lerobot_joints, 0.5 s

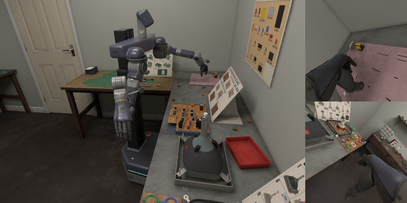R joints 96 37 -19 111 23 -109 -2, 201 -601 919, 0 0 -100, 50 -86 0, 96, tips 15 -12 123, 21 106 124, 4 106 125, -13 107 122, -28 104 102. L joints 94 81 -101 86 47 -62 70, 398 611 811, 0 0 -100, -45 -90 1, 37, tips 15 -11 124, 15 -83 126, 6 -43 74, -10 -41 66, -21 -40 59. Torso joints 497. Base. Camera 607 -1210 1443, -36 81 -46, 93 37 -6
{"right_j1.pos": 96.2, "right_j2.pos": 37.4, "right_j3.pos": -18.8, "right_j4.pos": 111.4, "right_j5.pos": 23.2, "right_j6.pos": -108.7, "right_j7.pos": -2.3, "right_grip.pos": 100, "right_thumb_x.pos": 15.0, "right_thumb_y.pos": -12.0, "right_thumb_z.pos": 123.1, "right_index_x.pos": 21.1, "right_index_y.pos": 105.6, "right_index_z.pos": 124.2, "right_middle_x.pos": 4.0, "right_middle_y.pos": 106.3, "right_middle_z.pos": 125.3, "right_ring_x.pos": -12.5, "right_ring_y.pos": 106.7, "right_ring_z.pos": 121.6, "right_little_x.pos": -28.1, "right_little_y.pos": 104.4, "right_little_z.pos": 102.2, "left_j1.pos": 94.2, "left_j2.pos": 81.3, "left_j3.pos": -101.0, "left_j4.pos": 86.4, "left_j5.pos": 47.0, "left_j6.pos": -61.8, "left_j7.pos": 69.7, "left_grip.pos": 38, "left_thumb_x.pos": 15.2, "left_thumb_y.pos": -11.4, "left_thumb_z.pos": 124.3, "left_index_x.pos": 15.1, "left_index_y.pos": -82.7, "left_index_z.pos": 125.9, "left_middle_x.pos": 6.3, "left_middle_y.pos": -43.3, "left_middle_z.pos": 74.3, "left_ring_x.pos": -10.1, "left_ring_y.pos": -40.7, "left_ring_z.pos": 65.9, "left_little_x.pos": -21.5, "left_little_y.pos": -39.6, "left_little_z.pos": 59.2, "t1.pos": 497.4, "forward.pos": 0.0, "left.pos": 0.0, "turn_left.pos": 0.0}

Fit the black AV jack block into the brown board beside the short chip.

{"right_j1.pos": 96.2, "right_j2.pos": 37.5, "right_j3.pos": -18.9, "right_j4.pos": 111.4, "right_j5.pos": 23.2, "right_j6.pos": -108.7, "right_j7.pos": -2.3, "right_grip.pos": 100, "right_thumb_x.pos": 14.9, "right_thumb_y.pos": -12.0, "right_thumb_z.pos": 123.1, "right_index_x.pos": 21.1, "right_index_y.pos": 105.6, "right_index_z.pos": 124.2, "right_middle_x.pos": 3.9, "right_middle_y.pos": 106.3, "right_middle_z.pos": 125.3, "right_ring_x.pos": -12.6, "right_ring_y.pos": 106.7, "right_ring_z.pos": 121.6, "right_little_x.pos": -28.2, "right_little_y.pos": 104.3, "right_little_z.pos": 102.2, "left_j1.pos": 88.0, "left_j2.pos": 79.3, "left_j3.pos": -97.7, "left_j4.pos": 61.3, "left_j5.pos": 48.1, "left_j6.pos": -63.1, "left_j7.pos": 72.7, "left_grip.pos": 38, "left_thumb_x.pos": 14.6, "left_thumb_y.pos": -11.7, "left_thumb_z.pos": 124.5, "left_index_x.pos": 15.1, "left_index_y.pos": -82.6, "left_index_z.pos": 125.9, "left_middle_x.pos": 6.3, "left_middle_y.pos": -43.3, "left_middle_z.pos": 74.4, "left_ring_x.pos": -10.2, "left_ring_y.pos": -40.7, "left_ring_z.pos": 66.0, "left_little_x.pos": -21.3, "left_little_y.pos": -39.6, "left_little_z.pos": 59.2, "t1.pos": 497.1, "forward.pos": 0.0, "left.pos": 0.0, "turn_left.pos": 0.0}
